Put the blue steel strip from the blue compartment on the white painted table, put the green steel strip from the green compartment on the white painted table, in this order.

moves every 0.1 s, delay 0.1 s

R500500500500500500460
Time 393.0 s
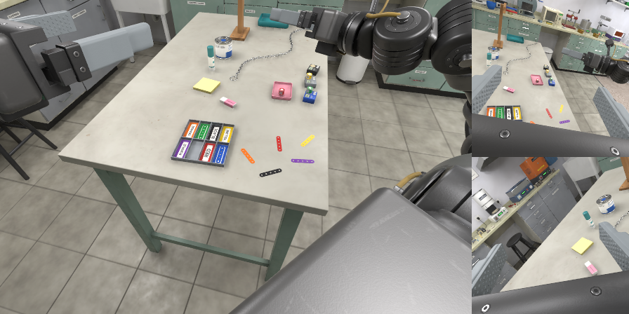C548 R531545390437511577575535556110e624574332 L469523319549511587587493452110e376534256

R497510501499499497460
R492526502498497493460
R488543503497495488460
R485553504497494486460
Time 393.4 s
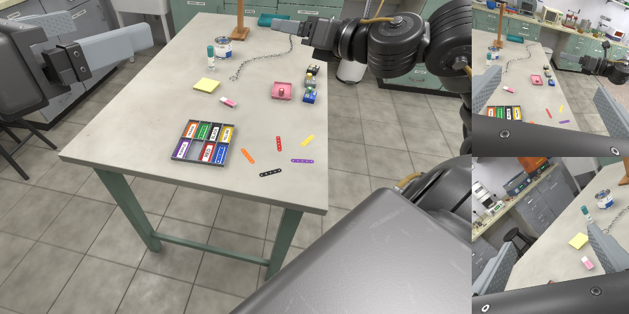C548 R529554391436518575576530558070e624576332 L469523319549511587587493452110e376534256

R484558504497493484460
R483559504496493483460
R481557502495493483468
R480556501494494484500
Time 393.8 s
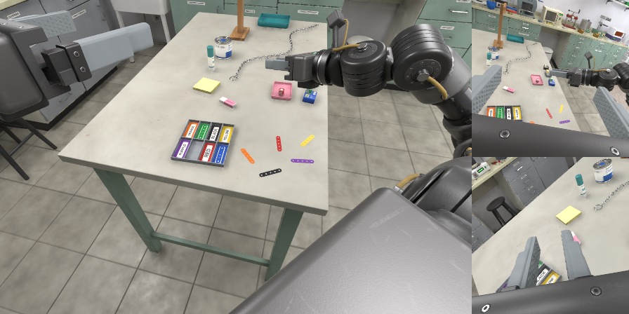C548 R522576392436535568576516563013e622577333 L469523319549511587587493452110e376534256

R480551498493496485500
R482542496493499488500e480491524
R483533494493501489500e470507528
R482528491491502491500e459518531
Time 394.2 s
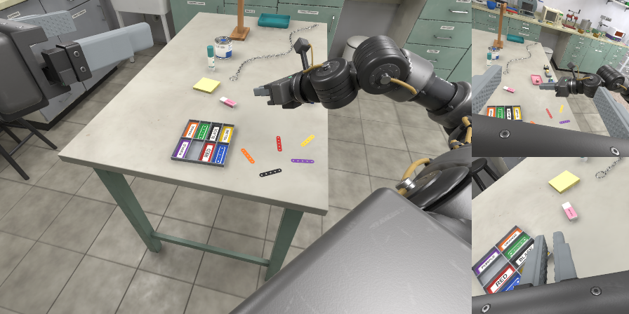C548 R515593391441552562576509564009e615574342 L469523319549511587587493452110e376534256

R482521490490504492500e452511534
R481518489489506492500e451497537
R480512488490506493500e458475535
R484509489491507494500e470457530
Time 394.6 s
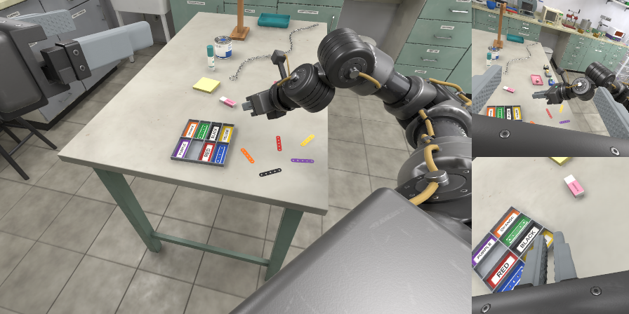C549 R508600387451565558581509559009e598573354 L469523319549511587587493452110e376533256

R488507489492507496500e474450522
R490507490491508496500e474449520
R488507488489509496500e467445520
R487507487488511495500e458444517
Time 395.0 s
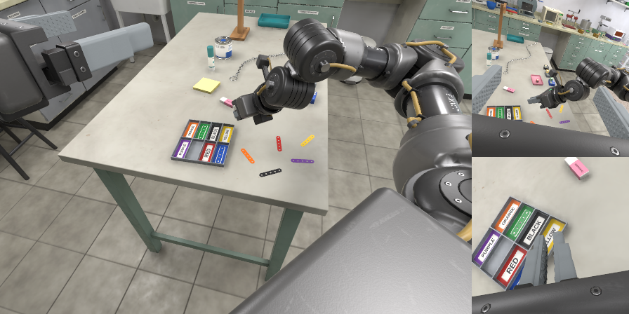C548 R503603383460574554587511549009e588554362 L469523319549511587587493452110e376534256

R486507486487512494500e453448514
R486507485486513494500e452457510
R487507485486514494500e454467507
R488507485486515495500e457474504
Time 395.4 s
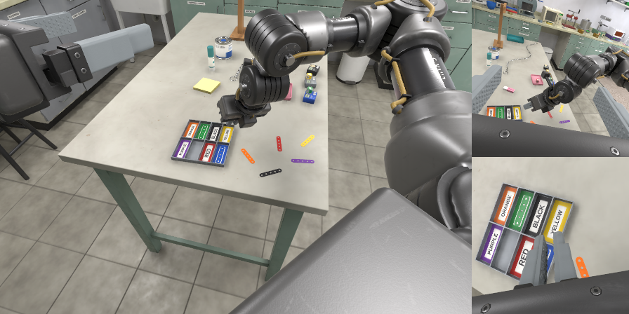C548 R498606378474585546594512532009e571537367 L469523319549511587587493452110e376534256

R489508486486515495500e462480502
R489509486485514495500e467481500
R490510487485514495500e471483499
R492511488486514496500e475485498
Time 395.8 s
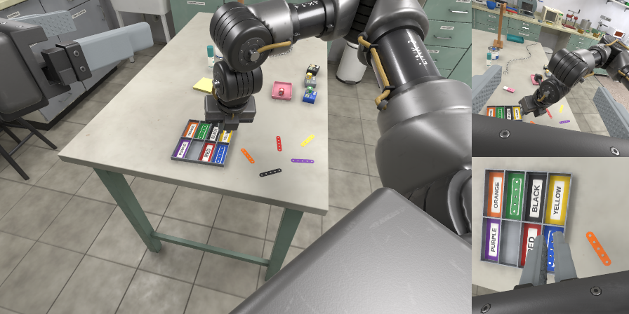C548 R494609372488594533599509511009e557530367 L469523319549511587587493452110e376534256

R494512490486514496500e478489498
R495513491486514496500e480491498
R496514493486514496500e482494498
R498515494487514496500e484496498
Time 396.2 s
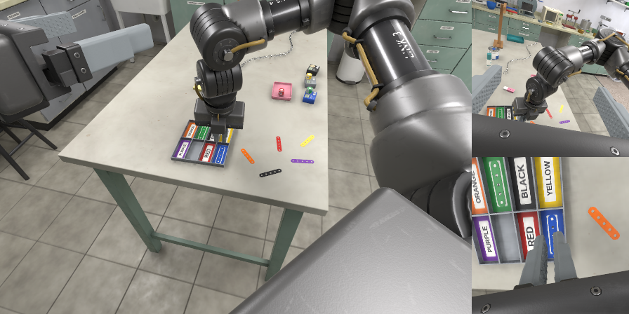C548 R492614369498599517599504491009e549526366 L469523319549511587587493452110e376534256

R499511496490510497500e489499499
R500505498e494498499
Re499499500
hold
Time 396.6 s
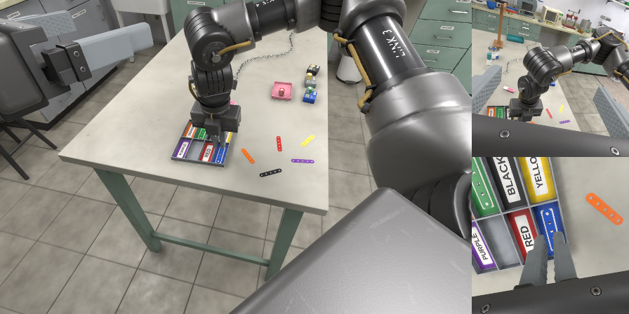C548 R491617368502600508598500482009e546526365 L469523319549511587587493452110e376534256

hold
R501510501495499501500
R501518502490499502500
R502522502490499502500
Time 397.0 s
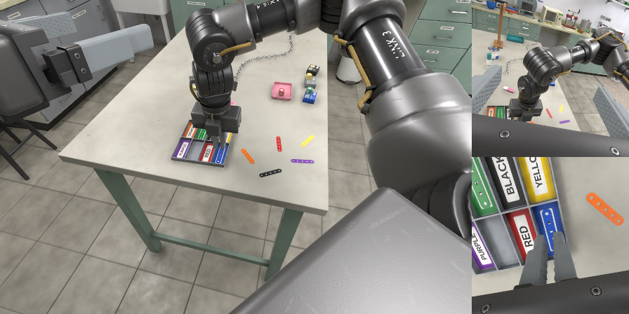C548 R492621368501600503598500482009e548529367 L469523319549511587587493452110e376534256

R501518502
R500511500
hold
hold
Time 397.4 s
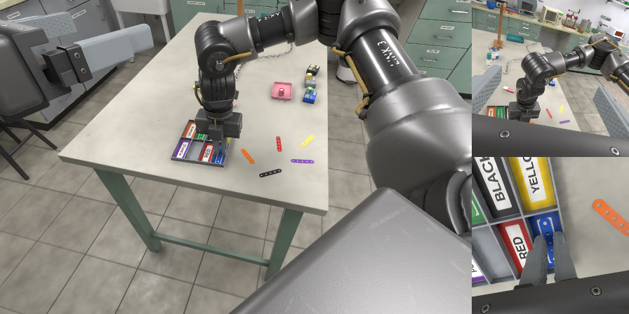C548 R492625369500600498599500483009e548532367 L469523319549511587587493452110e376534256

hold
hold
R500500500500500500505
hold
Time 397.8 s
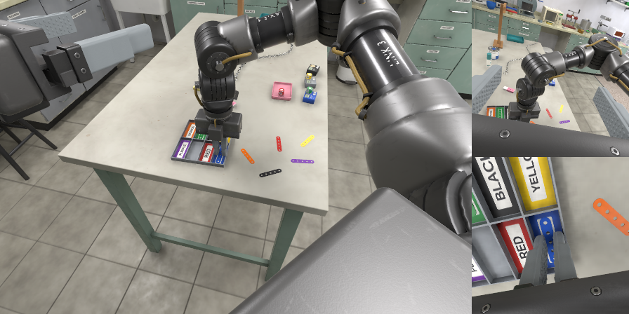C548 R492625368499600498599500483009e548532367 L469523319549511587587493452110e376534256

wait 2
R500501500
R500503500
R500505500
R500506500
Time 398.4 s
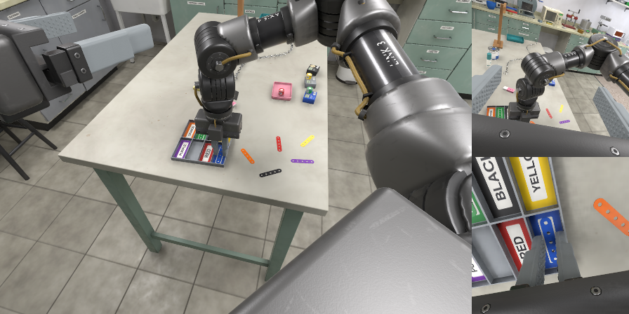C548 R492626369500600498599500483014e548533367 L469523319549511587587493452110e376534256

R500505500
hold
hold
R501505500500500500486
hold
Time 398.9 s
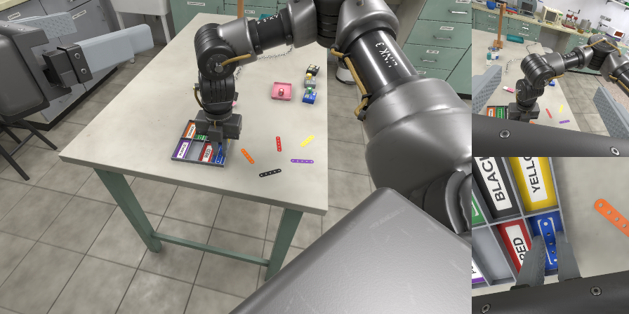C548 R492626369500600499599500483014e548533368 L469523319549511587587493452110e376534256

hold
R500505500499500500500
hold
hold
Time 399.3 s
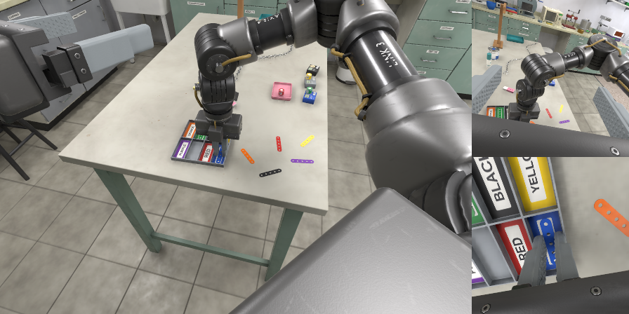C548 R492626369500600499599500483012e548533368 L469523319549511587587493452110e376534256

R500504500502500499500
R500503500505500499500
R500503500507500499500
R500503500508500499500
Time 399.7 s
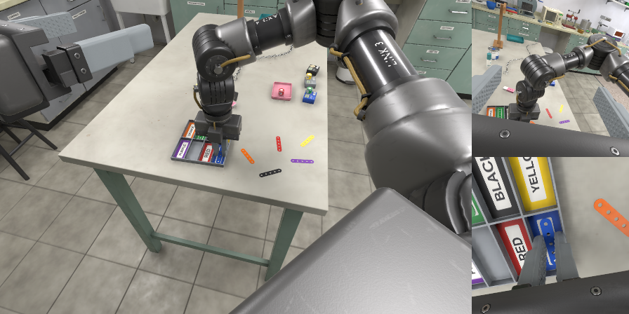C548 R492626369500600504598500483012e547533367 L469523319549511587587493452110e376534256

R500503500508500498500
R500503500508500498500
R500503500509500498500
R500503500510500498500
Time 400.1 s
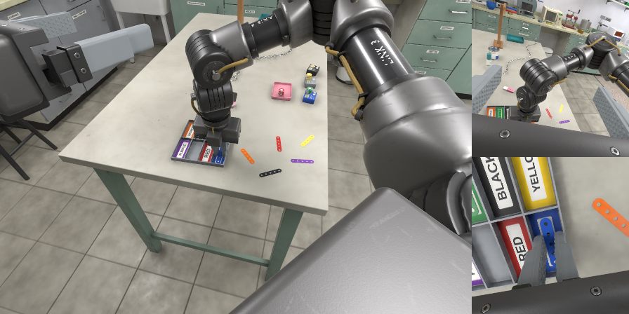C548 R492626369502599515598500483012e544531367 L469523319549511587587493452110e376534256

R500503500512499498500
R500502499514499497500e472489493
R500502499518500496500e460485489
R500502499520500496500e448482483
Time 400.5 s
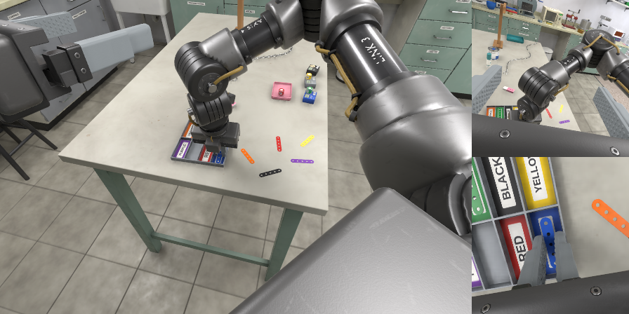C548 R492625369505594532599500483012e535527364 L469523319549511587587493452110e376534256

R500503499522500496500e440487479
R500503499522500496500e433491473
R500503498522500495500e426497466
R500503498522500495500e422501457
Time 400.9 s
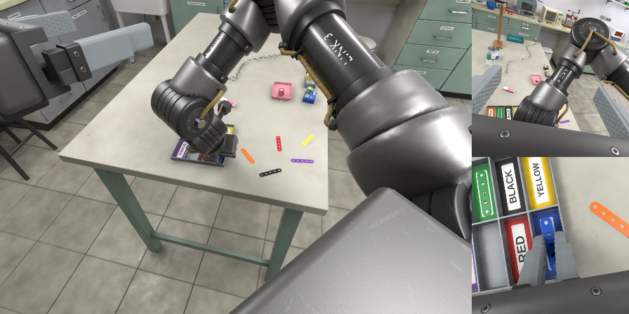C548 R492625369510581558599500483012e511522355 L469523319549511587587493452110e376534256

R501503498522500496500e423511452
R500501498520500496500
R500495498513500497500
R498487500
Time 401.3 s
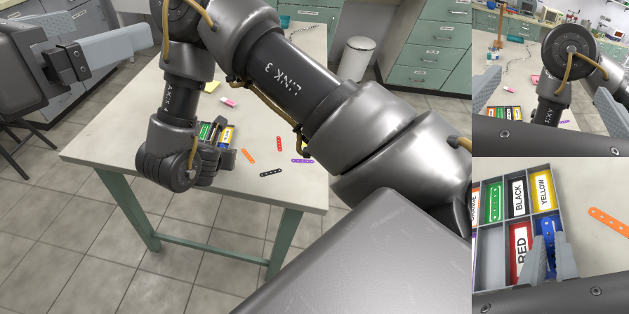C548 R492624368513563577599500483012e488527339 L469523319549511587587493452110e376534256

R491479505502500500500e499478490
R480475510e504471491
R467479516e504477493
R457485520e503488497
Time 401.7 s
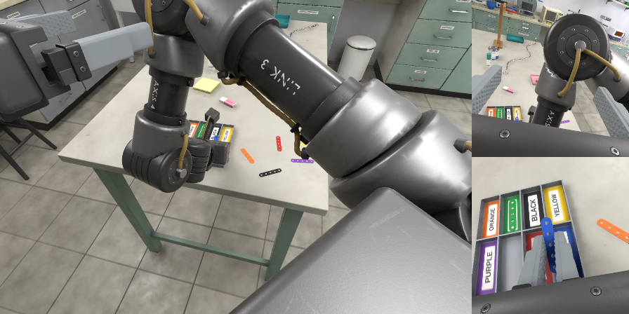C548 R485615371514561578599500483012e489518336 L469523319549511587587493452110e376534256

R452493524e497499497
R450497525e493508497
R450503524e490519499
R451507523
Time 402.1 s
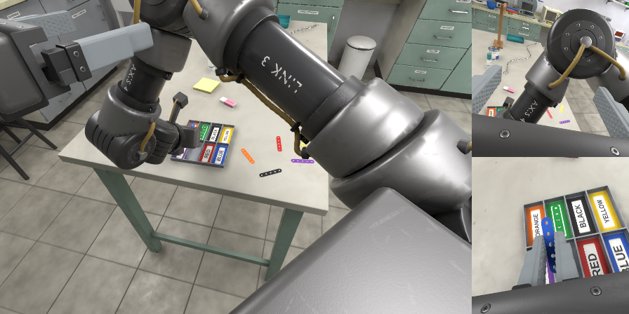C548 R466614380514562577598499482012e487520335 L469523319549511587587493452110e376534256

R456513521
R462517518e489533500
R474521511e491533501
R486521507e495527502
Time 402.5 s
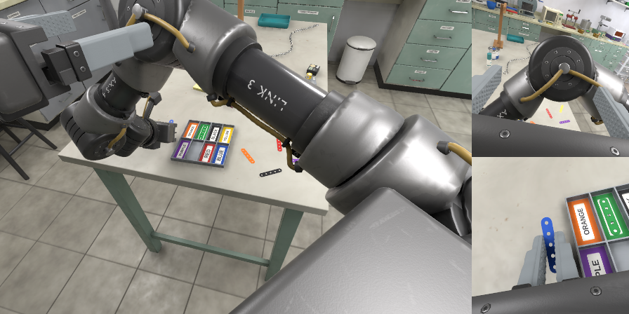C548 R452619387514562577598500482012e482532335 L469523319549511587587493452110e376534256

R494518503e497519501
R499512501e501514504
R500507499
hold
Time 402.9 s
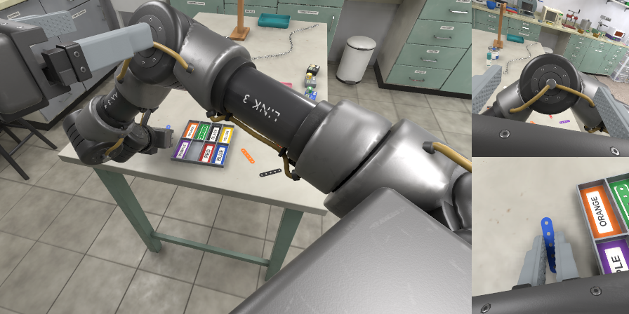C548 R451624387513561578599500483012e482538335 L469523319549511587587493452110e376534256

hold
hold
R500500500500500500510
R500500500500500500508
hold
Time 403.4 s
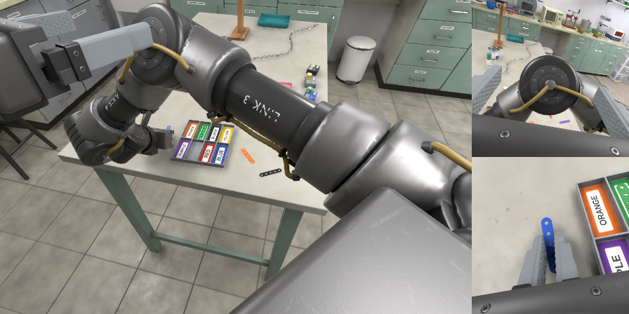C548 R450625387513561578599500483012e482538335 L469523319549511587587493452110e376534256

hold
hold
hold
hold
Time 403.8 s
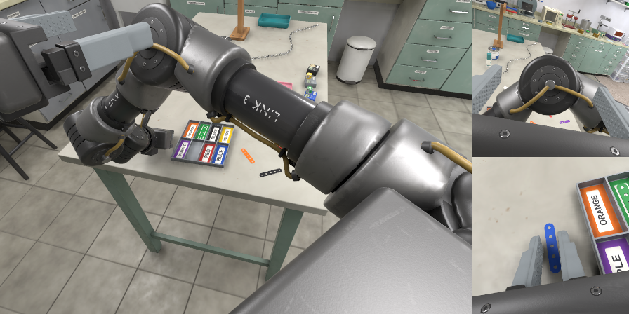C548 R450625387513561578599500483020e482538335 L469523319549511587587493452110e376534256

hold
R501495499496500501490
R503489499492500501500
R508482501487500502500
R513480502484500503500
R520480504482500504500
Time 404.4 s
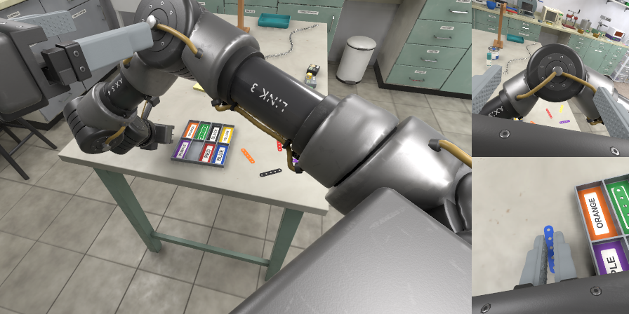C548 R452620387512570570599500483009e489529341 L469523319549511587587493452110e376534256

R525484504481500504500
R528489505481500503500e552484531
R530492506481500503500e554491530
R532496507481500503500
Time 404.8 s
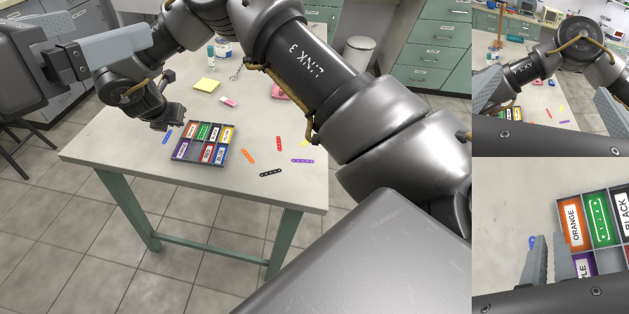C548 R461615389509585551599500483009e508522353 L469523319549511587587493452110e376534256

R531499506481500504500
R529503505481500504500
R524506503480500504500
R518510501481500503500
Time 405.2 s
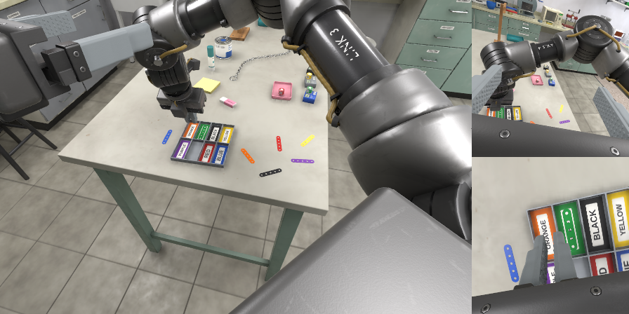C548 R473615391504596529599500483009e524522360 L469523319549511587587493452110e376534256

R512511500482500503500
R506508499488500502500
hold
hold
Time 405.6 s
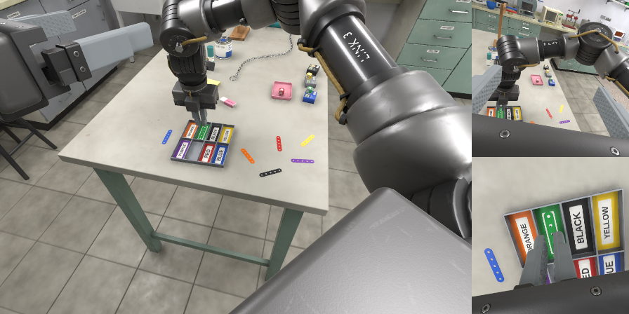C549 R477618391501600509599500483009e528525362 L469523319549511587587493452110e376534256

hold
R500507500494501501500
R501514501489501502500e499520505
R501519501e499522505
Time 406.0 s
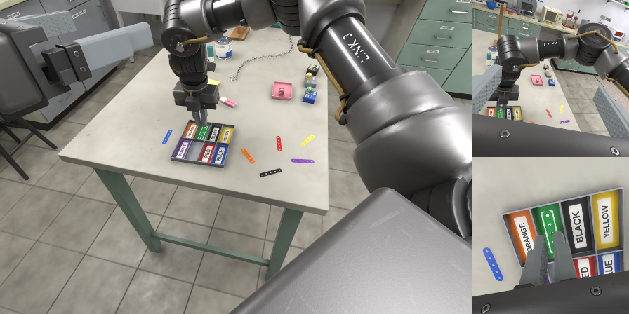C548 R477619391501600504598500483009e528529363 L469523319549511587587493452110e376534256

R501517501496500501500e500518504
R500511499e499510502
Re500504501
R500500499500500500500
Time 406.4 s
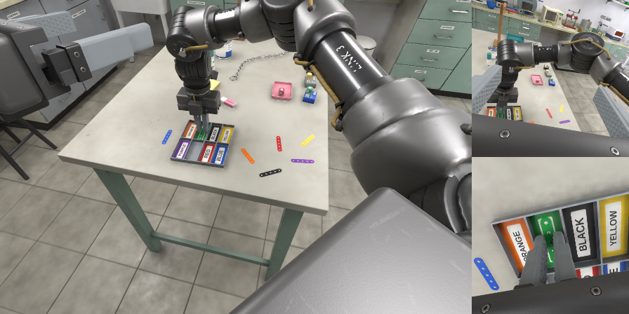C548 R477625391500600498598500482009e528533364 L469523319549511587587493452110e376534256

hold
hold
R500500500500500500505
R500500500
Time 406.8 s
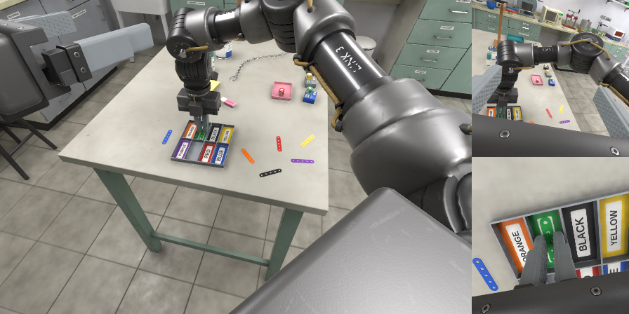C548 R477625391500600498598500482009e528533364 L469523319549511587587493452110e376534256

hold
hold
R500501500
R500503500
R500505500
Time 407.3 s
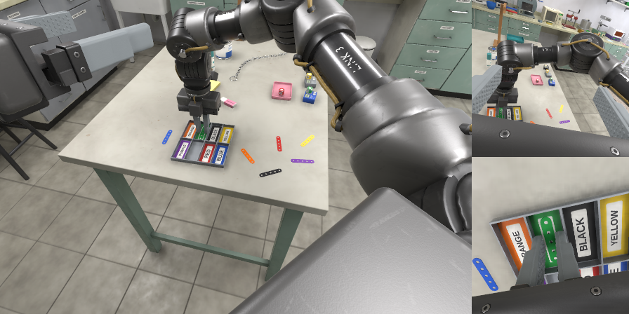C548 R477625391500600498598500482014e528534364 L469523319549511587587493452110e376534256

R500506500
R500505500
hold
hold
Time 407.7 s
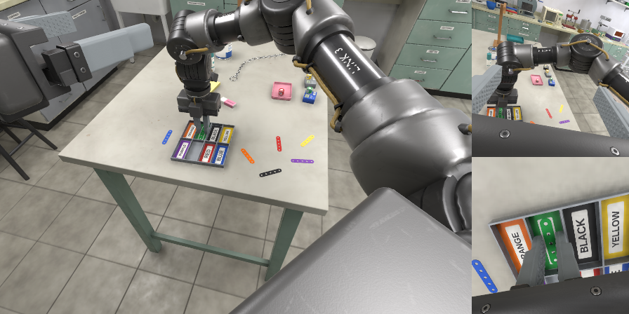C548 R477626392500600499598500482014e528534365 L469523319549511587587493452110e376534256

hold
R500505500500500500486
hold
hold
R500505500499500500500
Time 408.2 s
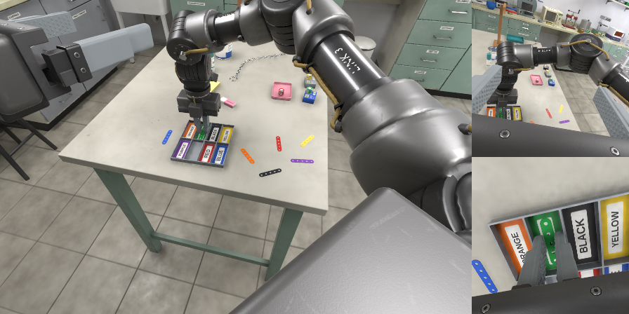C548 R477626392500600499598500482012e528534364 L469523319549511587587493452110e376534256

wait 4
R500504500502500499500
R500503500505500499500
R500503500507500499500
R500503500508500499500
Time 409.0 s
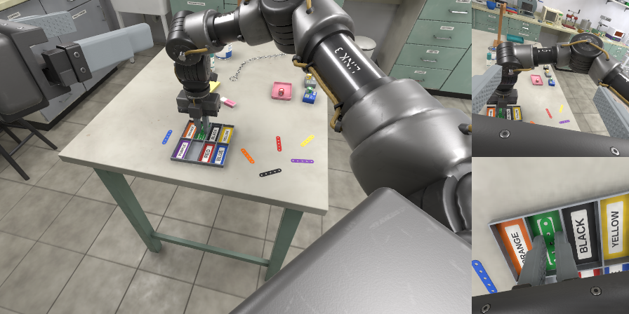C548 R477626392501600503598500482012e528533364 L469523319549511587587493452110e376534256

R500503500508500498500
R500503500509500498500
R500503500510500498500
R500503499512500498500
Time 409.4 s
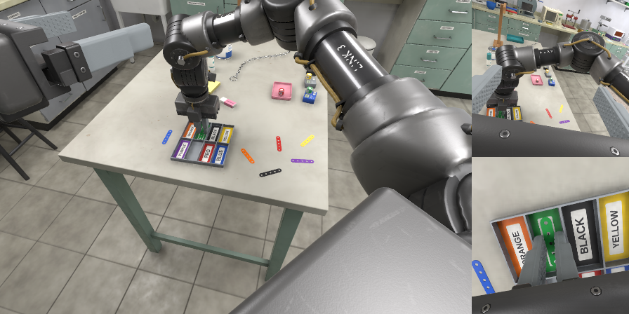C548 R477626392502599515598500482012e528532364 L469523319549511587587493452110e376534256

R501503499515500497500
R501503499517500496500
R501502499520500496500
R500502499521500496500
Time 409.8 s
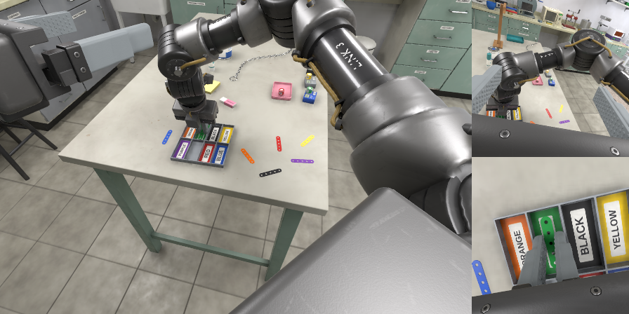C548 R477625392506594535598500482012e524530363 L469523319549511587587493452110e376534256

R500502499521500495500e470500489
R500503499521500495500
R500503498521500495500
R500503498521500496500e458510481
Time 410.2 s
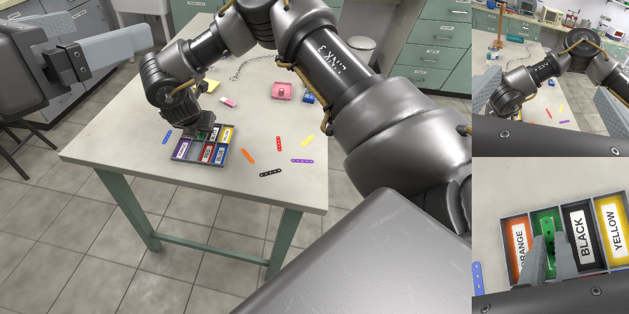C548 R477624391511579560598500482012e512531358 L469523319549511587587493452110e376534256

R501503498521500496500e450507473
R500502498520500496500e449507469
R500495498513500497500
R501487499
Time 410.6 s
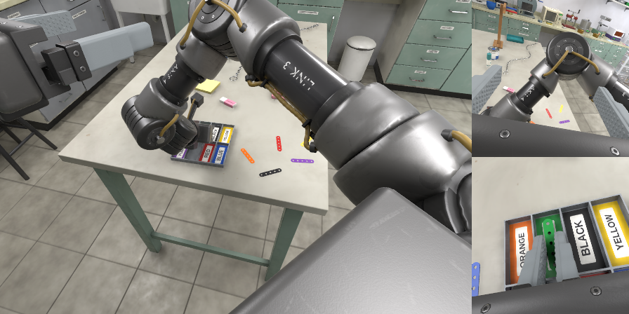C548 R477624391514559579598500482012e496533348 L469523319549511587587493452110e376534256

R510478505
R519475510e517475505
R530479516
R538485521
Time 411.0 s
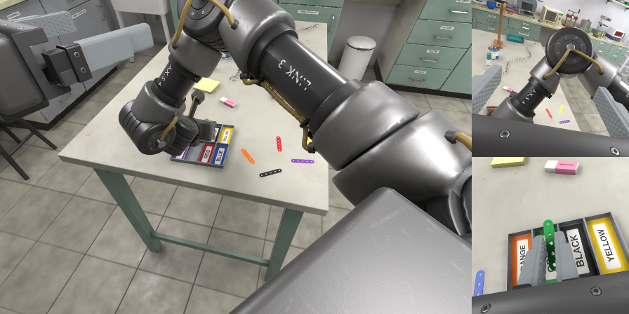C548 R481616393514558580598500482012e501525350 L469523319549511587587493452110e376534256

R544493525
R546498526
R546503526e548503522
R543507524e548509521
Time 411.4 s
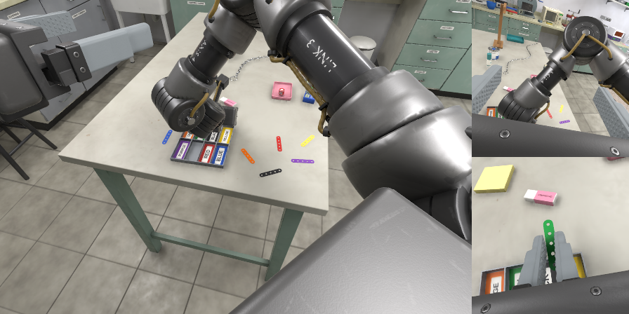C548 R497614402514558580598500482012e518522358 L469523319549511587587493452110e376534256

R538514521e544515519
R531517517e538520516
R521519512e524521511
R512518507501500500500e515519508
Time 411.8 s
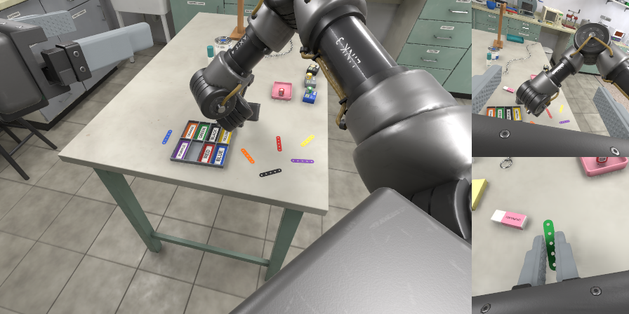C548 R511619410515558580598500482012e533529364 L469523319549511587587493452110e376534256

R505515503e504515504
R501511500e502512503
R500506499e502508502
hold
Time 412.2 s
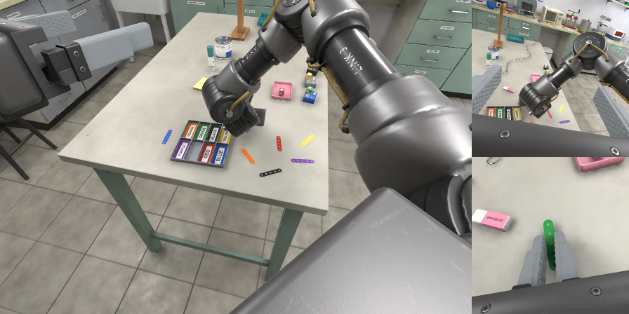C548 R513624411515557581598500482012e535534366 L469523319549511587587493452110e376534256

hold
R500501500
hold
hold
